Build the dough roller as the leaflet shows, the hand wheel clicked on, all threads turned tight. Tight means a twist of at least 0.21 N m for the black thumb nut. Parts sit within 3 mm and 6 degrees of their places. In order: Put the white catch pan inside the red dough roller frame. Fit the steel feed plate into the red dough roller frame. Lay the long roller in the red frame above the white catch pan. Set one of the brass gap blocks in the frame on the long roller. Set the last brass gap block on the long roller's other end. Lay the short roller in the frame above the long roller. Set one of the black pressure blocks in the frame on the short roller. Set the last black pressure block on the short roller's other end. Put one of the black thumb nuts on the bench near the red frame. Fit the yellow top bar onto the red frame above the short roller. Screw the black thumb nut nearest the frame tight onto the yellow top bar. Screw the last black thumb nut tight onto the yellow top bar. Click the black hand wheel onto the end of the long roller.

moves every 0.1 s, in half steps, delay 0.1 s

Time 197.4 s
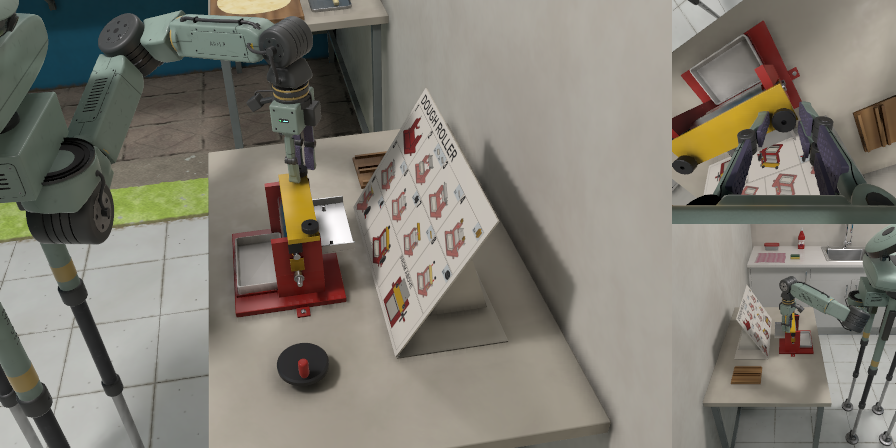C539 R471681522500600499521501598037e392636564

R500500500500374500500e502506502
R502500500500372500500e500500500
R500500500500376500500e500498500
R500500500500374500500e500498500
R500500500500374500500e500500500
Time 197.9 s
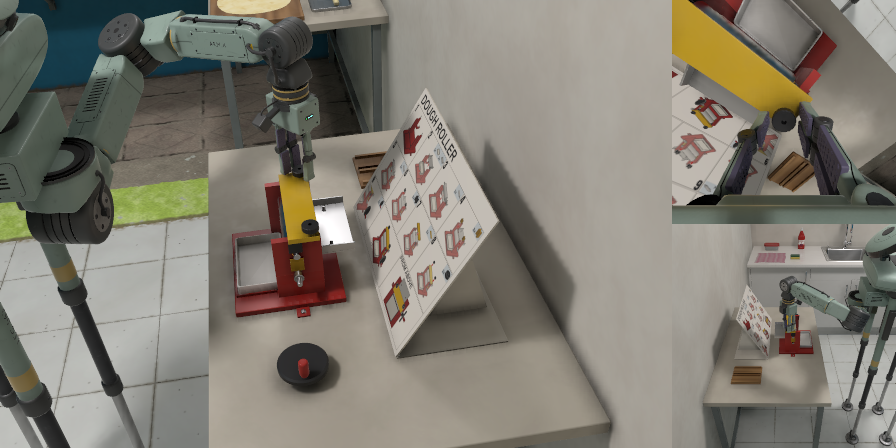C539 R471681522501600500416500554037e392636564

R500500500500372500500e500498498
R500500500500376500500e498496498
R500500500500386500500e504506503
R502500500500408500500
R502500500500442500487
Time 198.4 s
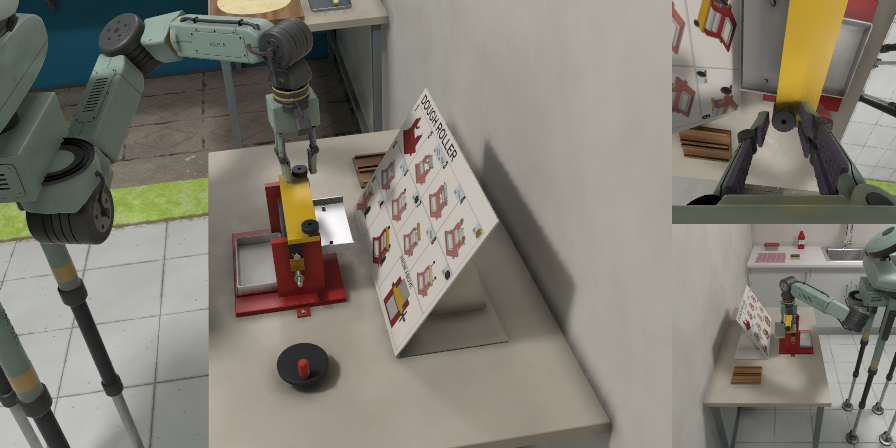C539 R471681522500600501407500463037e392636563

R500500500500472500500
hold
hold
hold
hold
R500500502500528500496
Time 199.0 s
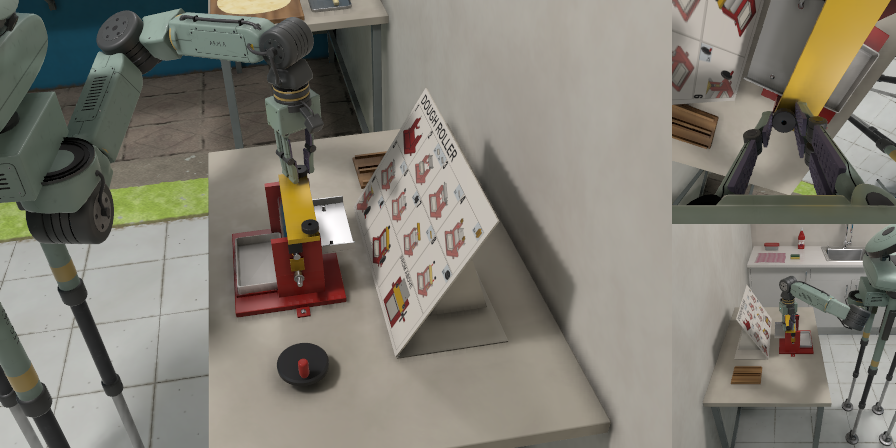C539 R471681521500600500416500446028e392634563

R500500500500574500500
R500500500500610500500
R500500500500624500500e520552515
R500500500500628500500e507524507
R500500500500626500500e500506502
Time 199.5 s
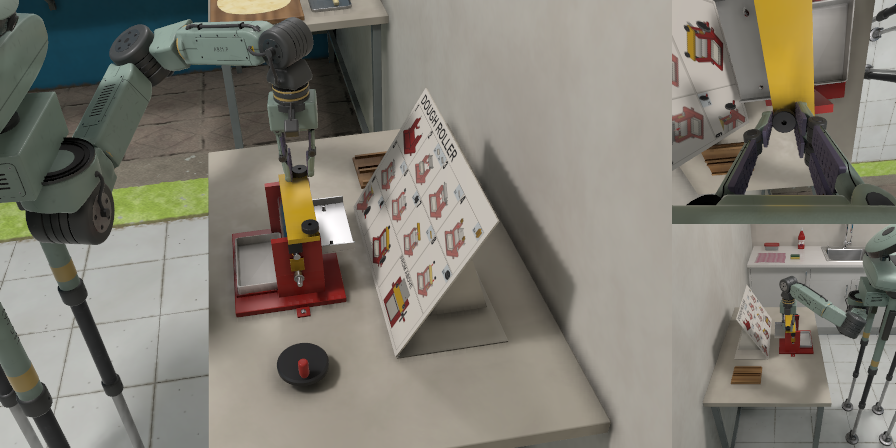C539 R471681521500600500400500509028e396643566

R500500500500624500500e500502502
R500500500500624500500e498498500
R500500500500628500500e502502500
R500500500500626500500e498498500
R500500500500626500500e502502500
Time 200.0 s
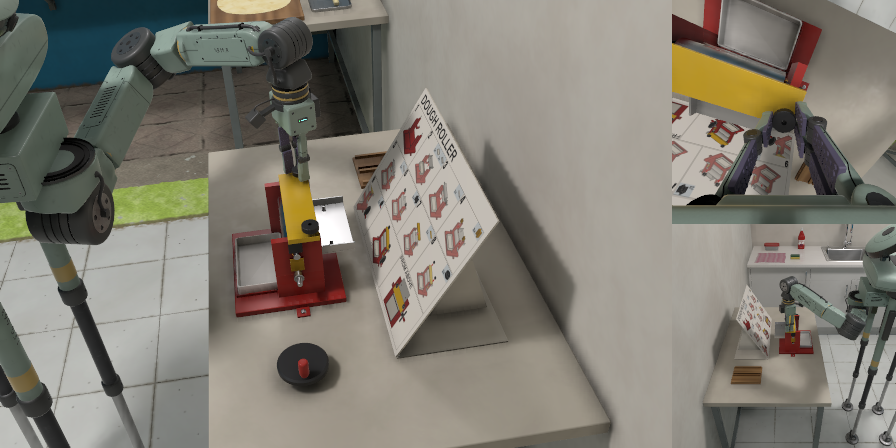C539 R471681521500600500475500597028e396644566

R500500500500626500500e500500500
R500500500500628500500e502498498
R500500500500624500500e502502500
R500500500500628500500e500496498
R500500500500630500500e504504501
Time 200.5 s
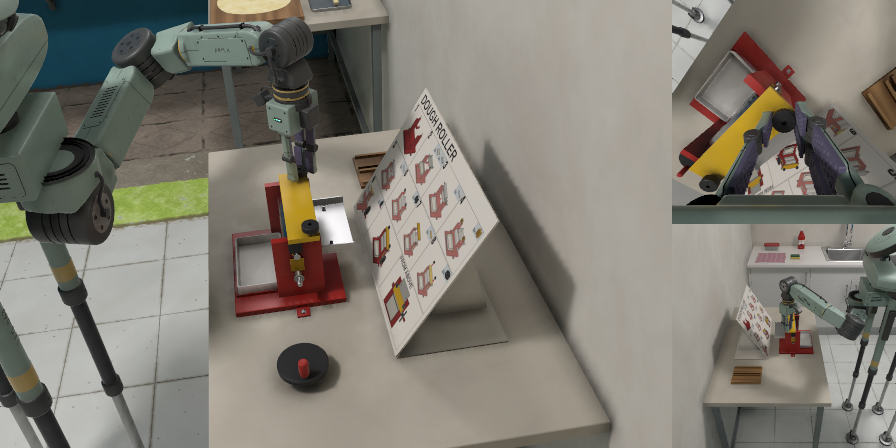C539 R471681522500600499575500567027e396644566

R500500500500628500500e500496498
R500500500500628500500e502502500
R500500500500626500500e502498498
R500500500500628500500e498496500
R500500500500626500500e502502500
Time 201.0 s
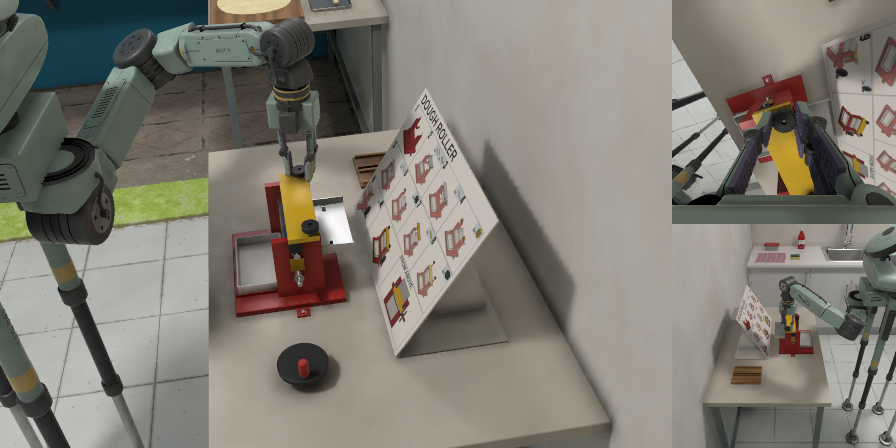C539 R471681522499600500592500461027e396644566

R500500500500626500500e500500500
R500500500500628500500e502502500
R500500500500628500500e498496500
R500500500500614500500e504510503
R500500500500592500500
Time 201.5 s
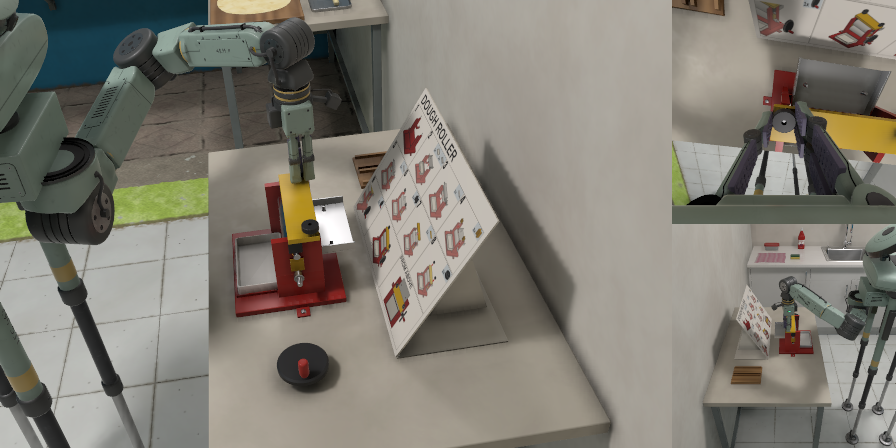C539 R471681522500600500506500400027e397645566

R500500500500562500500e509524505
R500500500500532500500
hold
hold
R500500502500498500510
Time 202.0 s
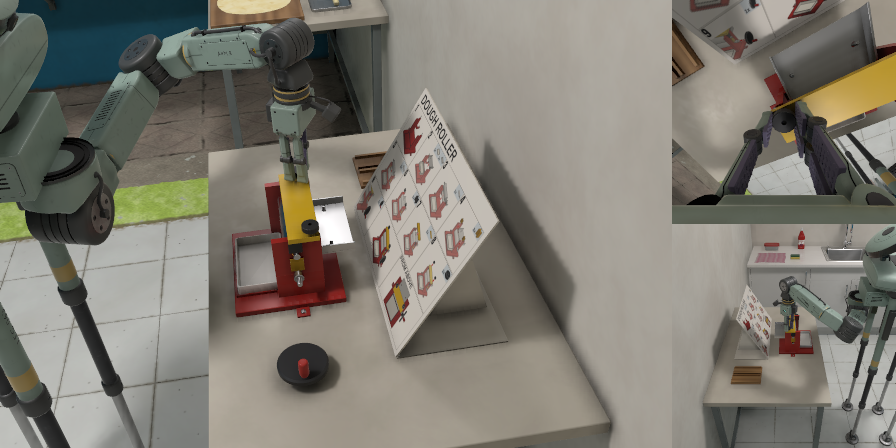C539 R471681522500600500469500405027e398648567

R500500502500490500500
R498500502500450500500e488480496
R498500500500406500500e481460491
R500500500500380500500e478448486
R500500500500372500500e476444484
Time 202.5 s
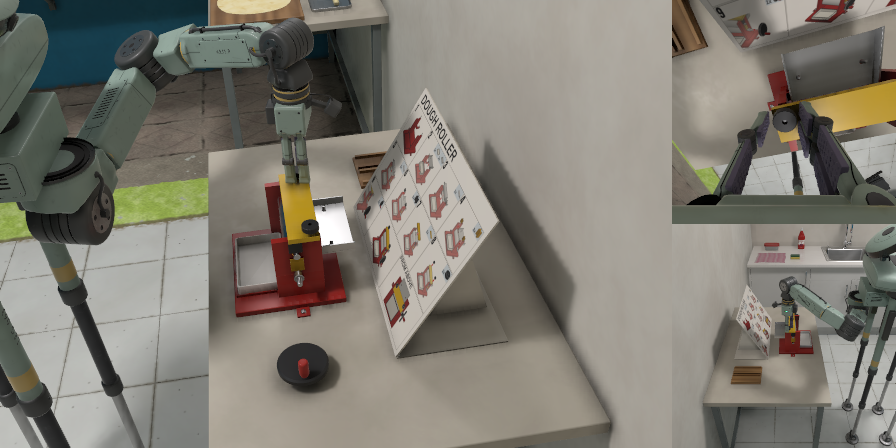C539 R471681522500600501513501401038e395641565

R500500500500374500500
R498498500500372500500e487476492
R500500500500372500500e498500500
R500500500500376500500e500506502
R500500500500372500500e500502502
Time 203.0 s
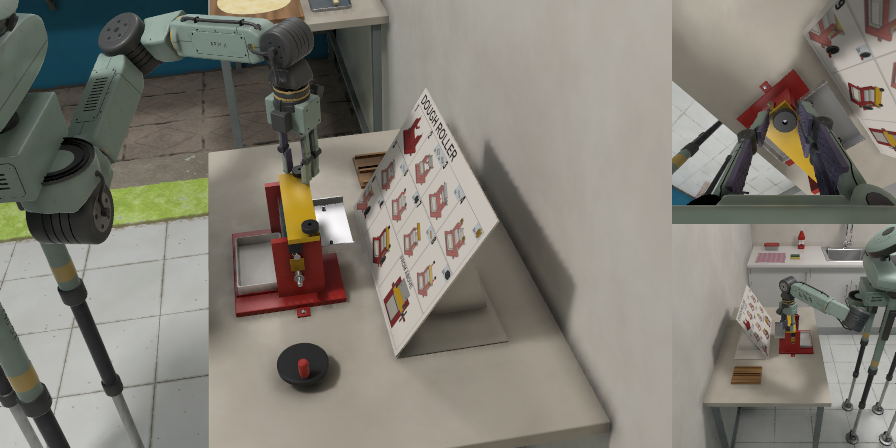C539 R471681522499600500590501457038e392636563

R500498500500376500500e500500500
R500500498500376500500e498498500
R500502498500376500500e500502500
R500500500500374500500e500500500
R500500500500374500500e498498500
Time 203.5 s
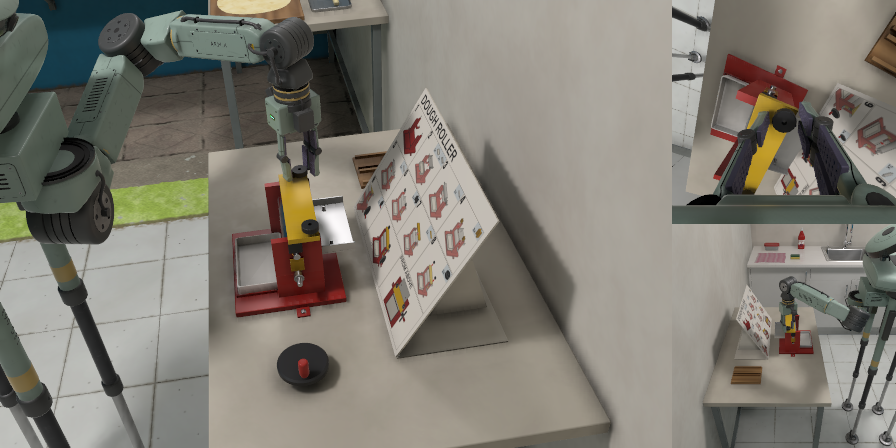C539 R471681522500600500571501570038e392636564

R500500500500372500500e500504502
R500500500500376500500e498498500
R502500500500388500500e502502500
R500500500500408500487
R500500500500444500500
